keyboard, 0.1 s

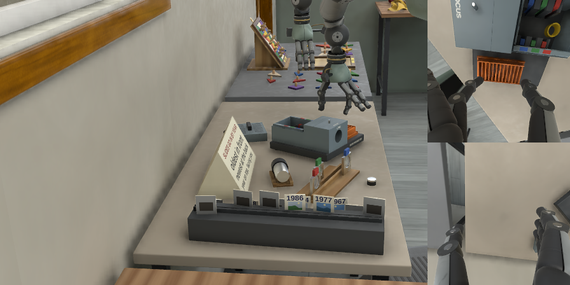R 307 506 2258, 0 100 0, 8 0 -100, 126, tips 0 -75 145, 23 74 147, 0 74 147, -23 74 147. L 365 578 1894, -1 100 -1, -77 0 64, 71, tips 0 52 151, 23 -107 125, 0 -37 152, -23 -103 128. Base. Camera 702, -2 34 94, 100 6 0

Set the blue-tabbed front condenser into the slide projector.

L> a1 r9 s17 q6 x6 thumb 0 -1 0 middle 0 1 0
